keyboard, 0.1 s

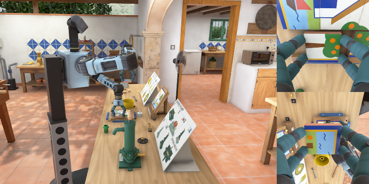R -76 349 1490, 0 100 0, -100 0 -7, 52, tips 19 -34 131, 19 35 131, -19 34 131, -19 -34 131. L -154 667 1575, 1 100 -10, 100 0 8, 52, tips 18 34 131, 19 -34 131, -19 -34 131, -19 34 131. Base. Camera 706, 0 29 96, 100 -1 0

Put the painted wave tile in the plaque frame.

R> x15 L> f1 w2 x15
